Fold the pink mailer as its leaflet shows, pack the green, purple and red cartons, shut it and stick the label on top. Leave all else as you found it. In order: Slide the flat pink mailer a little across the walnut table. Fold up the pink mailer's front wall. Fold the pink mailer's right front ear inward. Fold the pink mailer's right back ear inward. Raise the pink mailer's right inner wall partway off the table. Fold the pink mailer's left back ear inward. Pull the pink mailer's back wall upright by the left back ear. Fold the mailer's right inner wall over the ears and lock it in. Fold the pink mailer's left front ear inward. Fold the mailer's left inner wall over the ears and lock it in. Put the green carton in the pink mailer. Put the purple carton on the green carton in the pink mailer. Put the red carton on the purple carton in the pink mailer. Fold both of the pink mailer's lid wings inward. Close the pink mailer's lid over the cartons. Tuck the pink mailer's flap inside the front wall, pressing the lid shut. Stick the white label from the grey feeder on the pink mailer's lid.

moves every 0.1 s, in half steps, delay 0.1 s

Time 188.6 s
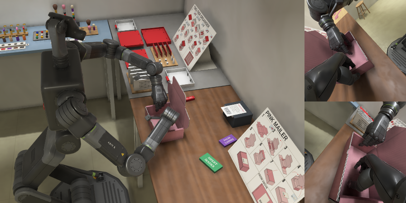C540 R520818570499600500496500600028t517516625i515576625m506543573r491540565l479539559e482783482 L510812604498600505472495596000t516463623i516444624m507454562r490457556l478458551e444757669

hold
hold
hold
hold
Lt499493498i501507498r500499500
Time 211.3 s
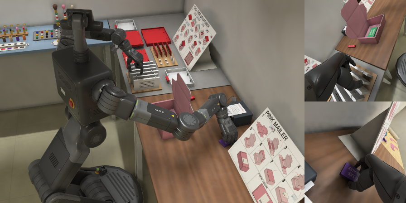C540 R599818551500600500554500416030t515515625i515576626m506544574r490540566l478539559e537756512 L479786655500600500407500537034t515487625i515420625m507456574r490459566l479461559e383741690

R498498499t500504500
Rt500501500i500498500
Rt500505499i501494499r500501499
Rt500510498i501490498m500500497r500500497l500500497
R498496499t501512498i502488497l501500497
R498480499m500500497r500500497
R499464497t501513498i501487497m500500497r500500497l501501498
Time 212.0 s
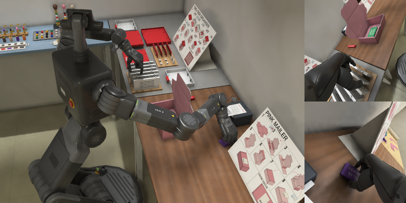C540 R599818551500600500554500416026t515518624i515573625m506544572r490540564l478539557e537756512 L479787655500600500407500537034t515487625i515420625m507456574r490459566l479461559e383741690

R499454497i501488498m500500497l501501498
R498456499m500500497r500500497l500500498
R500472500i501488498m500500497r500500497l500500498
hold
Rm500500497r500501497l500501498
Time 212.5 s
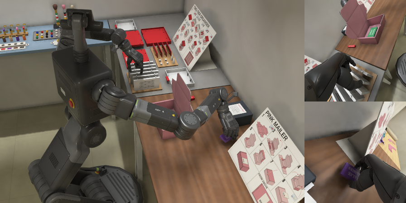C540 R599809551500600500554500416025t515518624i515572625m506544567r490540560l479540554e538753510 L479786655500600500407500537034t515487625i515420625m507456574r490459566l479461559e383741690

R498498499
R494496498m500500497l500501498
R481486494500496500500
R463472490500492500500m500501498r500501499l500501499
R442458483500480500500
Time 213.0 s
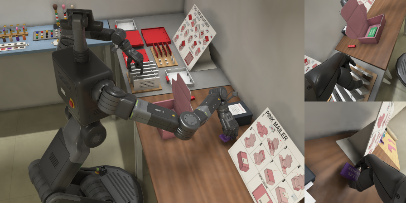C540 R598809551500600500554500416025t515518624i515572625m506544563r490541557l478541552e538753508 L479787655500600500407500537034t515487625i515420625m507456574r490459566l479461559e383741690

R427450479500470500500e487478415
R417446475500464500500r499502499e484470412
R418448473500464500500e480466416
R417456471499464502500
R417466466499464502500
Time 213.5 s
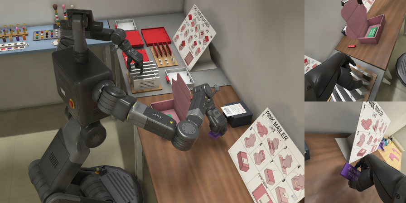C540 R580797545501600500574499433026t515518624i515572625m506545562r490543556l478542551e534747488 L479786655500600500407500537034t515487625i515420625m507456574r490459566l479461559e383742690

R414478461499464502500
R412486456501464503500
R413490454501464503500
R416494462500464500500
R426496485500464500500
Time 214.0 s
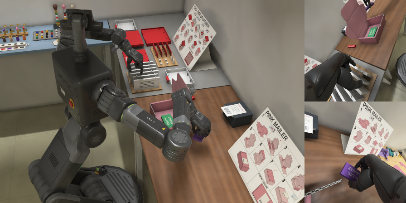C540 R558791535500600500592500460026t515518624i515572625m506545562r490543556l478542551e523739467 L479786655500600500407500537034t515487625i515420625m507456574r490459566l479461559e383741690

R436496513499464502500
R447496546499464502500
R456498571499464502500
R463500586499464502500
R465498592500464500500e546538568
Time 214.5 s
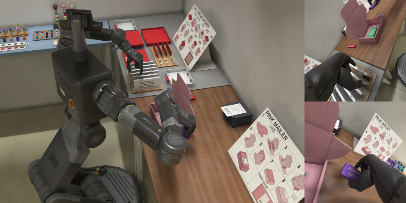C540 R541790541500600500600500491026t515518624i515572625m506545562r490543556l478542551e521738464 L479786655500600500407500537034t515487625i515420625m507456574r490459566l479461559e383741690

R464498593502466501500e545534576
R463498593502464501500
R463498593500464500500
R463498591500464500500
R463498593500464500500
